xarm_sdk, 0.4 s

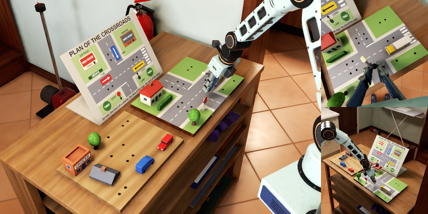R 616 -36 83, 38 8 -92, 17 -98 -1, 16. Camera -303 675 985, 66 -35 -66, -48 -88 -2
arm.set_servo_cartesian([616.0, -36.5, 83.1, -179.4, -22.8, 9.8])
arm.set_gripper_position(101)

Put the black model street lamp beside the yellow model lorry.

arm.set_servo_cartesian([629.9, -117.3, 70.0, -179.9, -22.9, -3.8])
arm.set_gripper_position(3)
